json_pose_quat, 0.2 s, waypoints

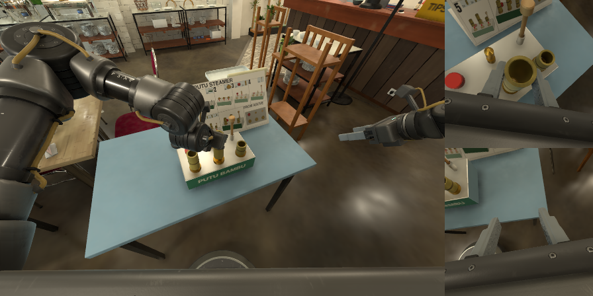R 481 -414 295, 58 28 -77, 44 -90 0, 60. L 527 12 233, 64 -30 -71, -43 -90 0, 41. Base. Camera 127 -1 646, 65 0 -76, -1 -100 0
{"right": {"position": [0.481, -0.414, 0.295], "rotation": [0.079, -0.916, -0.210, -0.333], "gripper": 0.060}, "left": {"position": [0.527, 0.012, 0.233], "rotation": [0.084, 0.901, -0.204, 0.373], "gripper": 0.041}, "base": [0.000, 0.000, 0.000]}

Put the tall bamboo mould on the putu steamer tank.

{"left": {"position": [0.527, 0.011, 0.213], "rotation": [0.083, 0.902, -0.201, 0.374], "gripper": 0.031}}
